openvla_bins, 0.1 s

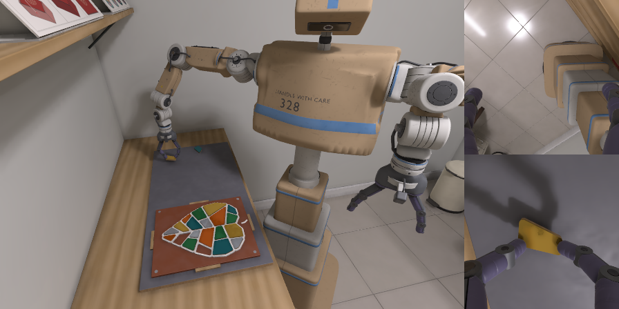R -315 6 1281, 3 84 55, 99 -9 9, 33, tips 0 -25 146, 0 25 146. L 369 151 606, 3 84 55, -87 -24 42, 126, tips 0 75 146, 0 -74 147. Base. Camera 753, -3 -84 -55

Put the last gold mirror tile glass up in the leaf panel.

136 139 111 128 129 129 37 128 128 128 128 128 128 128 128 128 128 128 128 255 128 128 128 128 128 128 128 128 128
